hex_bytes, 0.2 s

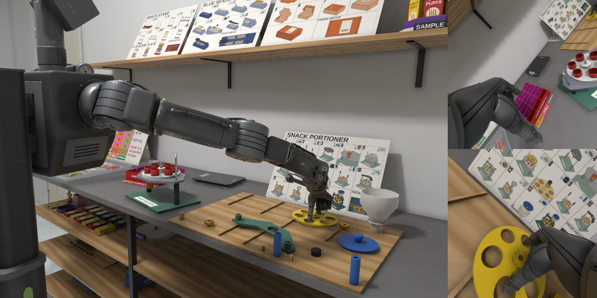R 308 397 1048, -6 100 -1, 60 4 80, 53, tips 12 -6 105, 12 83 106, 5 36 62, -8 34 55, -18 33 50. L -471 89 1389, 0 100 0, -81 0 -59, 54, tips 13 6 104, 12 -85 105, 5 -36 62, -8 -34 55, -18 -32 50. Base. Camera 420, 0 16 99, 100 -1 0

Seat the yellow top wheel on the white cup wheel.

800800800800800800576800800800800800800800800800800800800800800800800800800800800800530800800800800800800800800800800800800800800800800800800
